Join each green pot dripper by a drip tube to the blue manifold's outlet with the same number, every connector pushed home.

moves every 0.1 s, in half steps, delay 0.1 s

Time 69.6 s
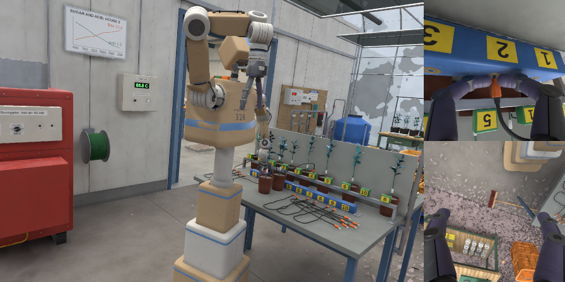C510 R533508493500600500551500586126t500426646i500574647e480443507 L609640746525574562409497541006t500512629i500489629e587532727

hold
L495520502
L495524502
L495530502
L495536502
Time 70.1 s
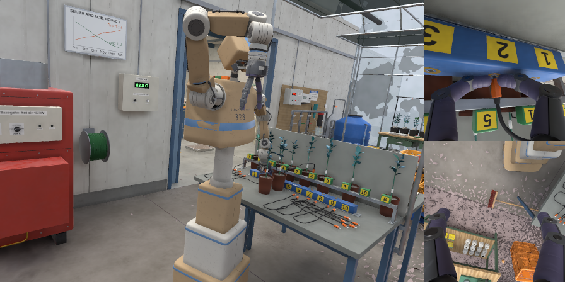C510 R533508493500600500551500586126t500426646i500574647e480443507 L609641746526574562409497541007t500512629i500489629e587532727

L493538501t500478484i500533474
hold
L502502505500500500500t500485493i500525484
L500502504500500500500
Lt500484491i500526481
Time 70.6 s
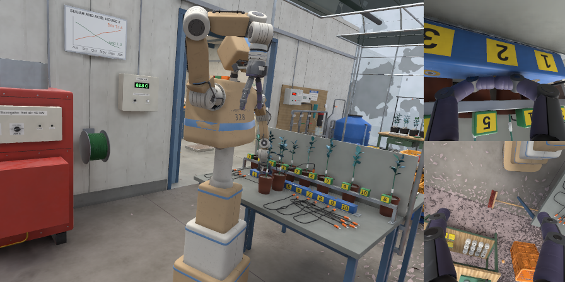C510 R533508494500600500551500586126t500426646i500574647e480443507 L609641746526575561409498541000t500507625i500496626e587533727

L497506501t500483489i500527479
Li500527478
Lt500482488
L499506502499500502500t500485490i500524481
L499502502498500504500t500496497i500510493
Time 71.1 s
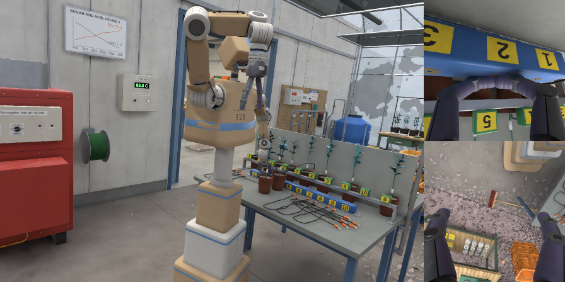C510 R533508493500600500551500586126t500426646i500574647e480443507 L609641746526574562409498541000t500506627i500496627e587532727

R498498504 L499500502t500508503i500493502
Lt500511504i500487504
Lt500509503i500487504
L498498499t500508503i500488504
L498490499t500506502i500490503
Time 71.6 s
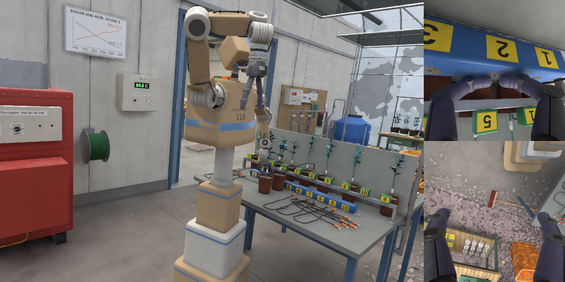C510 R533508494500600500551500586126t500426646i500574647e480443507 L609641746525575561409497541010t500515629i500488629e587532728

L498476499t500505502i500492503
L498466499t500501501i500497501
L495462498t500499500i500502500
L495472498t500498499i500503499
hold
